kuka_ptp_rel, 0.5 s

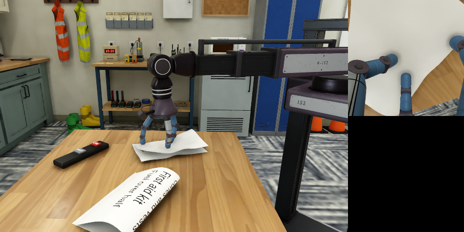R joints 27 116 116 2 -93 87, 638 -293 918, -3 6 -100, -41 -91 -4, 66, tips 0 -23 147, 67 38 146, -20 11 147. Torso joints 683. Camera 1148 289 1260, -65 -69 -31, -73 68 1

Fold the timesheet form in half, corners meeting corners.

GRIP(65.1)
SET_torso({t1 34.9})
